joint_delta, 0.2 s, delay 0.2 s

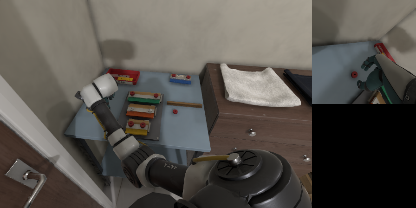R joints 38 -7 80 -15 -80 12, 624 -201 67, -1 0 -100, 98 -21 -1, 39, tips 15 19 125, 24 73 125, 7 73 126, -10 40 66, -21 40 60. Torso joints 358. Base. Head -39 44. Camera 70 -54 611, 53 -45 -72, -63 -77 2

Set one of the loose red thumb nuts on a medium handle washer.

R494497471504542495498t500502499i500499500m500499500r500500500l500499500 B500500500 E501500
